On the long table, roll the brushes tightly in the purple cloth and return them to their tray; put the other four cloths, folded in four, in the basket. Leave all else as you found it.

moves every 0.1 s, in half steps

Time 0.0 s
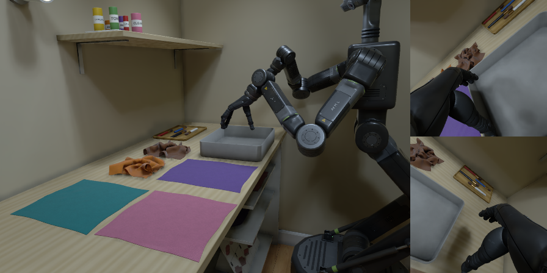C514 R572545631500600500409500541096t515488623i521606624m504606625r487607622l472604602e633541673 L534569558500600500591500459096t515512623i521394624m504394625r487393622l472396602e589569497

R503498501 L503498501
B502504500
B506514500
B512529500
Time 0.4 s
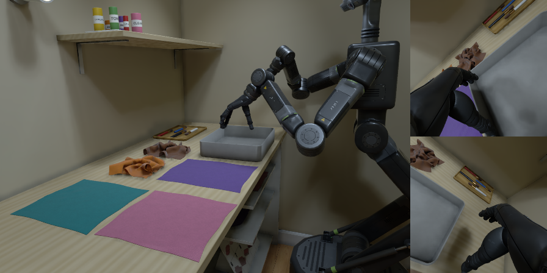C514 R571545630500600500409500541096t515488623i521606624m504606625r487607622l472604602e631541672 L533569557500600499591500459096t515512623i521394624m504394625r487393622l472396602e587570495

B518541500
B522550500
B523554499
B523554499
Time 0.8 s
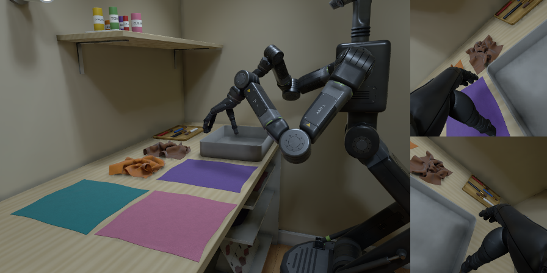C514 R553545614500600500409500541096t515488623i521606624m504606625r487607622l472604602e615541657 L515569541500600500591500459096t515512623i521394624m504394625r487393622l472396602e571569480

B521548500
B517539500
L506494504 B511526500
B505512500
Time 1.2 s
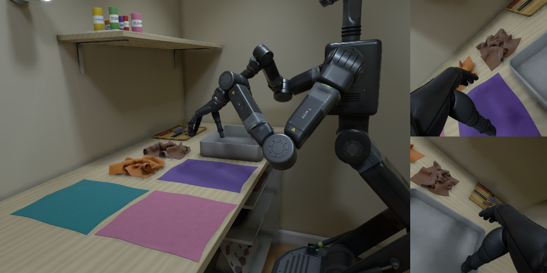C514 R539545601501600500409501541096t515488623i521606624m504606625r487607622l472604602e602541645 L501569528501600500591500459096t515512623i521394624m504394625r487393622l472396602e557569468

B501502504
B499499511
B499499521
B500500532
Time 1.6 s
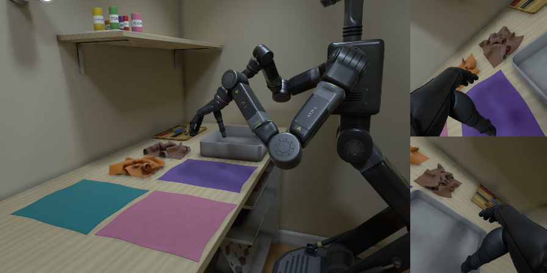C514 R538545598500600500407500537096t515488623i521606624m504606625r487607622l472604602e598541643 L503569524500600500593500463096t515512623i521394624m504394625r487393622l472396602e559569465

B501501542
B501501550
R502498499 B500500557
B500500563
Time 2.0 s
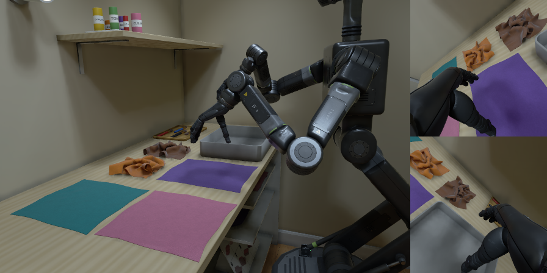C514 R528545581501600500403501522096t515488623i521606624m504606625r487607622l472604602e583541636 L505569502500600500597500478096t515512623i521394624m504394625r487393622l472396602e570569455

B500500570
B500500576
B500500579
B500500580
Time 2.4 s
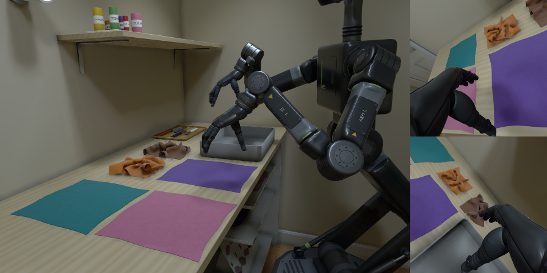C514 R521545556500600500400500500096t515488623i521606624m504606625r487607622l472604602e562541622 L517569474500600500600500500096t515512623i521394624m504394625r487393622l472396602e589569442

B500500582
B500500582
B500500580
B500500578
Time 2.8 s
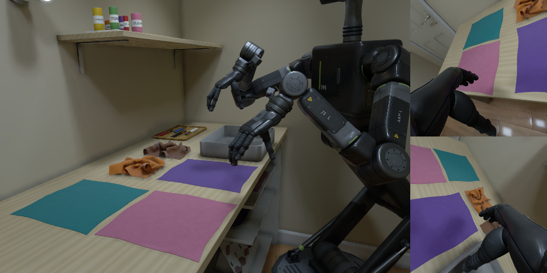C514 R520545529500600500403500476096t515488623i521606624m504606625r487607622l472604602e544541602 L535569448500600500597500524096t515512623i521394624m504394625r487393622l472396602e613569434

B500500574
B500500569
B500500562
B500500556
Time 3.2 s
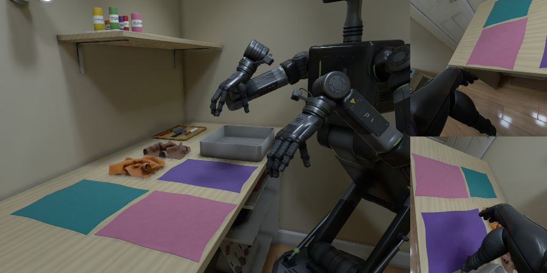C514 R524545506500600500410500457096t515488623i521606624m504606625r487607622l472604602e532541582 L555569429500600500590500543096t515512623i521394624m504394625r487393622l472396602e635569432

B500500547
B500500538
B500500530
B500500519
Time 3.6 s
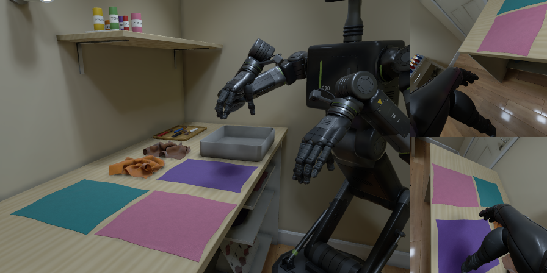C514 R528545494500600500415500448096t515488623i521606624m504606625r487607622l472604602e527541569 L567569421500600500585500552096t515512623i521394624m504394625r487393622l472396602e648569433

B500500509
hold
hold
R495500528500504500500t500504501i500497501m500496500r500496500l500497502e491490530
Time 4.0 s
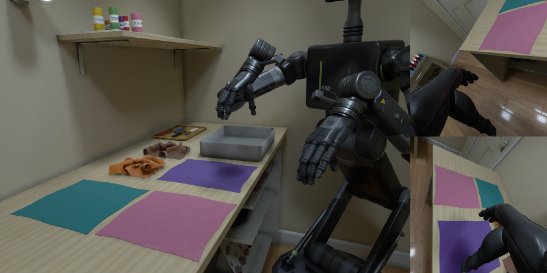C514 R528545493500600500415500447096t515488623i521606624m504606625r487607622l472604602e527541567 L568569421500600500585500553096t515512623i521394624m504394625r487393622l472396602e649569433

R489502555500508500500t500509501i500491501m500491500r500491500l500493504e482476564
R485502570500510500500t500511501i500489501m500488500r500488500l500491504e478464586
R483502573500510500500t500513500i500488500m500488500r500488500l501491504e482458589
R483502573500510500500t500512500i500489500m500488500r500488500l501492503e488454592
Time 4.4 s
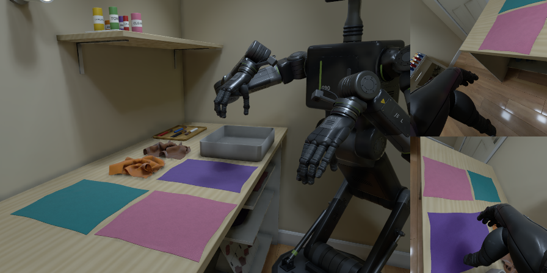C514 R525546507500600500412500453074t515503624i521591626m504592625r488592622l472594607e523535582 L568569421500600500585500553096t515512623i521394624m504394625r487393622l472396602e649569433

R483502571500510500500t500512500i500489500m500488500r500488500l500491502e495454594
R483502573500510500500t500513500i500489500m500488500r500488500l500488501e502452595
R483504577500512500500t500512500i500489500m500488500r500488500l500487500e510462594
R483504581500512500500t500510500i500489500m500489500r500489500l500489500e519476594
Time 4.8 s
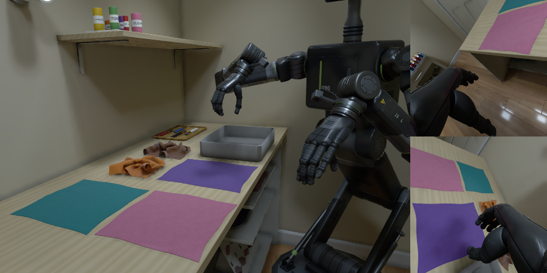C514 R521547522500600500408500460044t515518624i521577626m504576625r488576622l473578609e523526602 L568569421500600500585500553096t515512623i521394624m504394625r487393622l472396602e649569433

R481504582500512500500t500502500i500498500m500499500r500495500l500495500
R480504585500512500500t501514497i500492498m500496499r500497500l500497500
R480504589500514500500t500502500i500497500m500497500
R479504592500514500500t500505499i500495499m500497499
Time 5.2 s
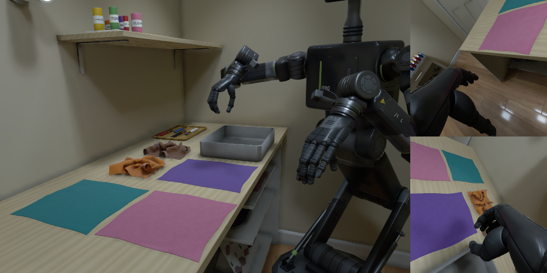C514 R516548540500600500405500469030t515526624i521570625m504571625r488572622l472574609e531522621 L568569421500600500585500553096t515512623i521394624m504394625r487393622l472396602e649570433

R478506595500514500500t501513497i500491499m500495499
R477506597500514500500t500498500i500501500m500500501
R476504600500514500500t499494502m500501501
R477504602502516499500
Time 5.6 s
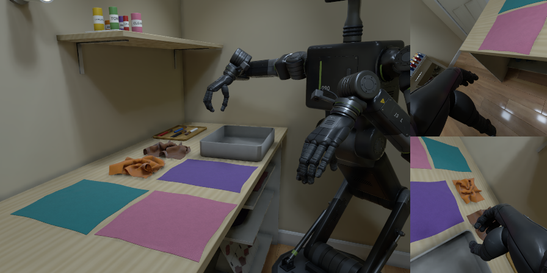C514 R511550560500600500402500478030t515525624i521570625m504571625r488572622l472574609e545514641 L568569421500600500585500553096t515512623i521394624m504394625r487393622l472396602e649570433

R475504604500516500500t500496501
R474506607500516500500t500499500
R473506608500516500500
R473508608500518500500
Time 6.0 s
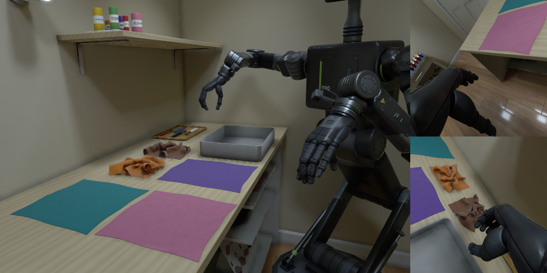C514 R506551581500600500401500489033t515523625i521571625m504571625r488572622l472574609e564499654 L568569421500600500585500553096t515512623i521394624m504394625r487393622l472396602e649570433

R474508607501516502500
R474512607500516500500
R474514605500516500500
R473518603500516500500
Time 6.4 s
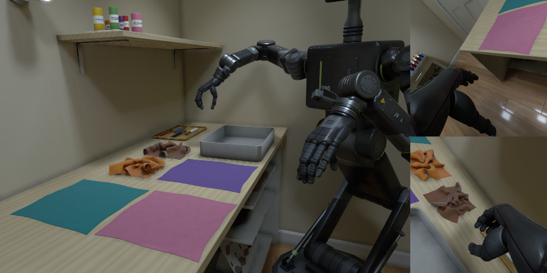C514 R501554603500600499400500501033t515523625i521571625m504571625r488572622l472574609e579489658 L568569421500600500585500553096t515512623i521394624m504394625r487393622l472396602e649570433

R473520603503516501500e535486505
R474522601503516501500
R475524594500514500500
R477526593500514500500
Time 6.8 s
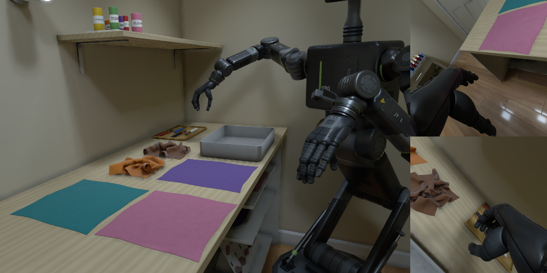C514 R496559621500600499401500510033t515523625i521571625m504571625r488572622l472574609e585486658 L568569422500600500585500553096t515512623i521394624m504394625r487393622l472396602e649570433

R477528588500514500500
R478530586503514501500
R479530581503512501500
R480532579500512500500
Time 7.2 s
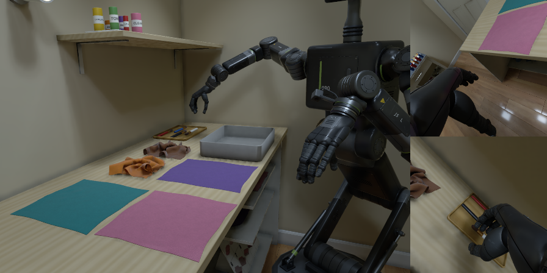C514 R491566642500600500402500520033t515523625i521571625m504571625r488572622l472574609e584486658 L568569422500600500585500553096t515512623i521394624m504394625r487393622l472396602e649570433

R480532574500512500500
R481530572501512502500
R481528567503510501500
R482528564502510499500
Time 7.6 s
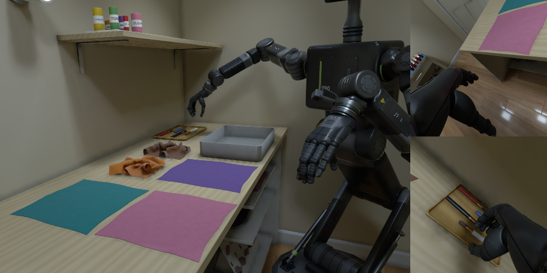C514 R487572655500600499404500527033t515523625i521571625m504571625r488572622l472574609e581488658 L568569422500600500585500553096t515512623i521394624m504394625r487393622l472396602e649570433

R482528564500510500500
R483526562501510502500
R485526561501508502500
R484526559502508499500
